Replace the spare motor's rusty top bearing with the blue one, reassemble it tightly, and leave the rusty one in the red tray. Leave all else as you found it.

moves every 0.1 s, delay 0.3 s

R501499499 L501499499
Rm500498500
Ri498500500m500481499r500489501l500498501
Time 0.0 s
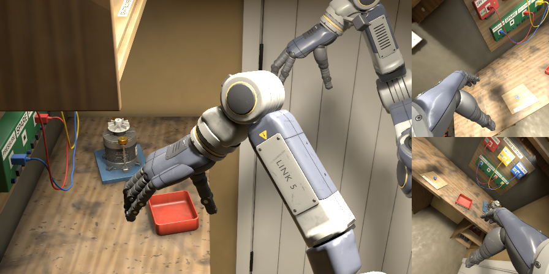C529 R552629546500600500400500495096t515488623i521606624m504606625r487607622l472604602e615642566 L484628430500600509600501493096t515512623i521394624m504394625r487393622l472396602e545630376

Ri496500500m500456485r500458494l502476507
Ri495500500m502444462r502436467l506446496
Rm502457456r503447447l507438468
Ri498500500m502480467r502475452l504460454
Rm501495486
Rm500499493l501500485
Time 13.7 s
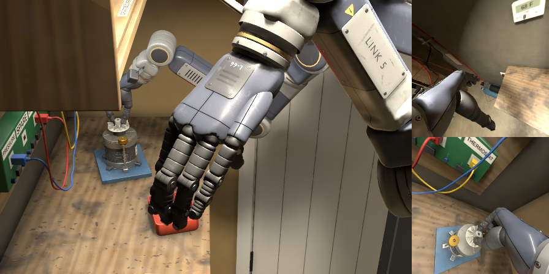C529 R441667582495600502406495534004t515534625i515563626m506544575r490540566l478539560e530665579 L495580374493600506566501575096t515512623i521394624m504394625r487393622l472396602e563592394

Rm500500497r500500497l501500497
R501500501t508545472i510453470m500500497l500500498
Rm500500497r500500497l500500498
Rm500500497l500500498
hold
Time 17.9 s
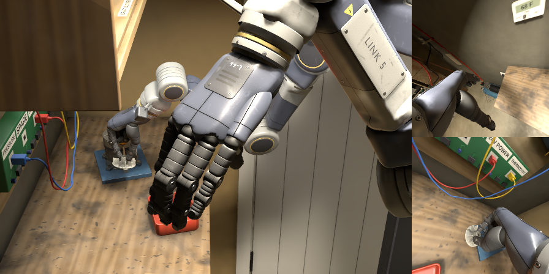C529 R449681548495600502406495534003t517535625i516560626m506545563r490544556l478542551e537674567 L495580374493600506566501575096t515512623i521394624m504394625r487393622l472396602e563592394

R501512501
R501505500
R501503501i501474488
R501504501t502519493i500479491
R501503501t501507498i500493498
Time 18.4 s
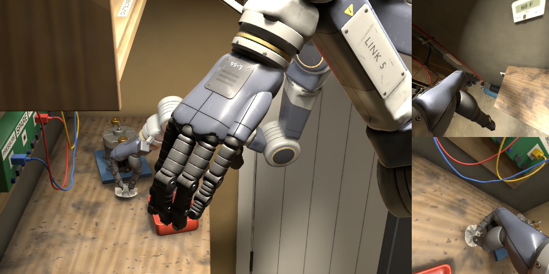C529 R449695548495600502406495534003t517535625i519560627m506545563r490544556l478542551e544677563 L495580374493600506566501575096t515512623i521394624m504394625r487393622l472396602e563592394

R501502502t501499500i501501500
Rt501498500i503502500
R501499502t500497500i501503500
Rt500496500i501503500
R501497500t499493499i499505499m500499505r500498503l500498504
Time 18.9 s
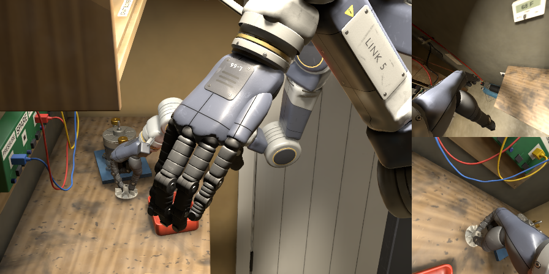C529 R449696548495600502406495533005t517534625i518562627m506545563r490544556l478542551e545677563 L495581374493600506566501575096t515512623i521394624m504394625r487393622l472396602e563592394

R501496500t499495499i497503499m500499506r500499503l500499503
R501494500t499498499i497501499m500500506r500499505l501498506
R501490500t499500500i497499500m500500506r500499503l501500503
R501486500m500500505r500497504l500500503
R501484500i499499500m500500502r500499505l500500502
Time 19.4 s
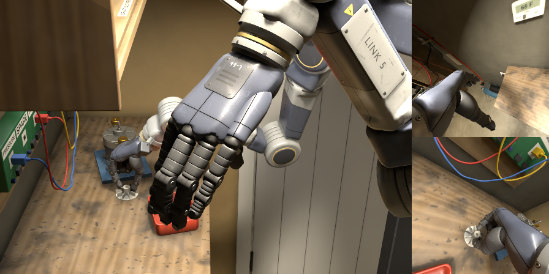C529 R449695548495600502406495534014t516527624i517567626m506544568r490542559l478540554e544677563 L495580374493600506566501575096t515512623i521394624m504394625r487393622l472396602e563592394

R501484501m500500502r500499504
R501490501r500500502
Rr500500501l500500501
Rm500500501
hold
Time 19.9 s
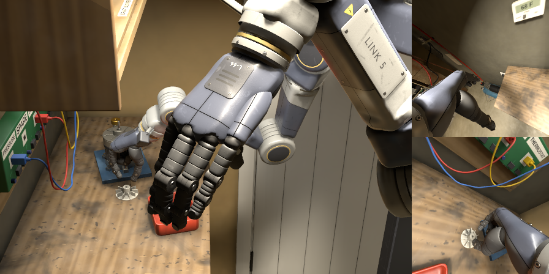C529 R449689548495600502406495534013t515527624i515566626m506544572r490540565l478540558e541675565 L495580374493600506566501575096t515512623i521394624m504394625r487393622l472396602e563592394

hold
Rt500496501i500506501m499500505
Rt500484502i500519502m499501521
Rt500471501i503530501m498522542l501499501
Rt500466498i506531498m498555545
Rt500474496i506522496m500555529
Rt500486497i506511497m502543509
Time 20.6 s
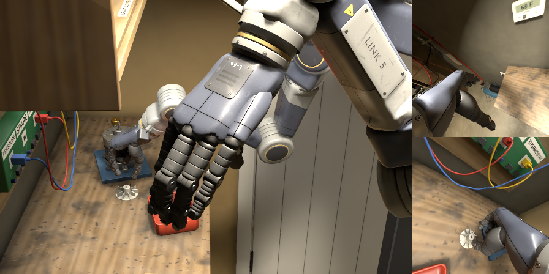C529 R449688548495600502406495534020t515523625i515573627m506543580r490540566l478540559e540675565 L495580374493600506566501575096t515512623i521394624m504394625r487393622l472396602e563592394

Rm502519501
Rm501508500
hold
R501498500t500504501i500497500m500496499
R501492500t500512501i500489500m500488500
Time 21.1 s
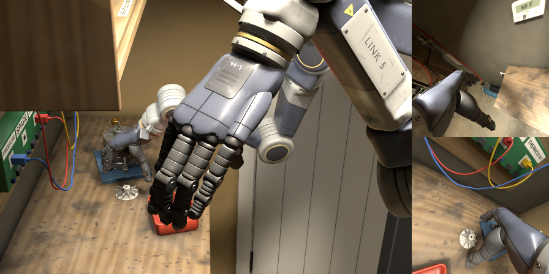C529 R449688548495600502406495534096t515488623i523603625m506604625r490540566l479539560e540675565 L495580374493600506566501575096t515512623i521394624m504394625r487393622l472396602e563592394

R501484500t500514501m500488500
R500471502t500513500m500487500e480489511
R499459506500501500500t500512500i500492499m500488500e472484515
R498455514500504500500t500513500i500488500m500488500e468480514
R496458522499508499500t500514500i500487500m500488500e469479513
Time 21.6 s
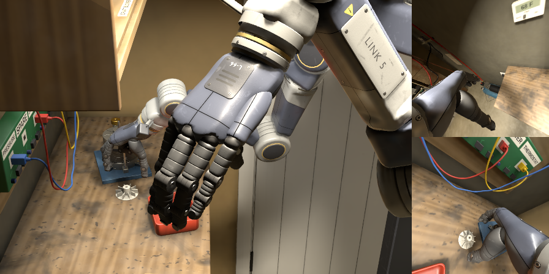C529 R449683548495600502406495534079t515500624i523592626m506595625r490540566l479539560e538674566 L495580374493600506566501575096t515512623i521394624m504394625r487393622l472396602e563592394

R492467533499511499500t500512500i500488500m500488500e475480513
R490478542499514499500t500510500i500488500m500488500e482483513
R489489547499516499500t500501500i500496500m500497500e489486512
R488496549499516499500t500504499i500497499m500498499r500500499l500500499
R488498550500516499500t500501500i500497500m500497500r500500501l500501500
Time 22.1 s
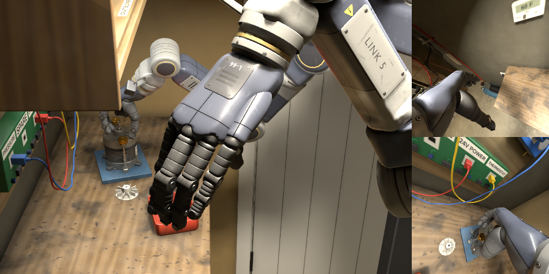C529 R446662560496600501411496546043t515518624i523577625m506576625r490540566l479539560e524665574 L495581374493600506566501575096t515512623i521394624m504394625r487393622l472396602e563592394

R489500549500516499500t500503500r500500501 L502500500
R490505545500515499500t500503501r500500501
R491510538500513499500t500505499m500498499r500500499
R495513524500508500500t501514497i500494499m500494498r500500497l500500498
R499514509t500501500i500499500m501500500r500500499l500499500e504502502
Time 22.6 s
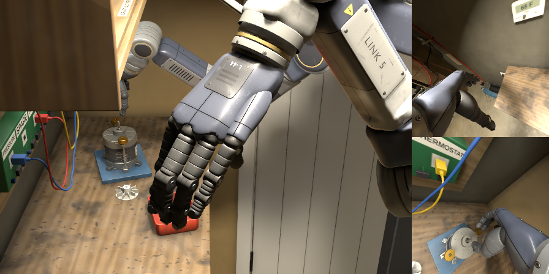C529 R439662589500600500431500572032t515523624i523569625m506570625r490540567l479540560e519657580 L495580374493600506566501575096t515512623i521394624m504394625r487393622l472396602e563592394

R501509501500501500500t500497501
Rr500500501
R501499499i500502500r500500501
hold
R502500499
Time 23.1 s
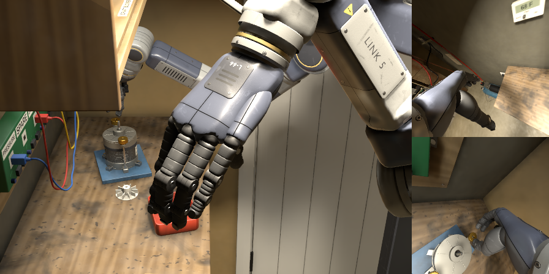C529 R437667595500600499437501577026t515527624i523568625m507568625r490540565l478539559e520658581 L495580374493600506566501575096t515512623i521394624m504394625r487393622l472396602e563592394

R502505499
R501511499
R501514499
R501514499t500505500i500497500m500496500
R501509500i500496500
R502505500t500505500i500496500m500495500
